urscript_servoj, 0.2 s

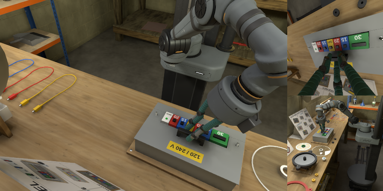R joints 5 -47 39 64 -53 112 -22, 545 175 945, 1 -38 -93, -49 81 -33, 22. Torso joints 661. Camera 933 198 1401, -68 -32 -66, -45 89 3
servoj([0.0797, -0.8207, 0.6835, 1.1218, -0.9230, 1.9521, -0.3808])
rq_move(211)
set_torso([0.661])

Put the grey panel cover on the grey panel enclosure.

rq_move(178)
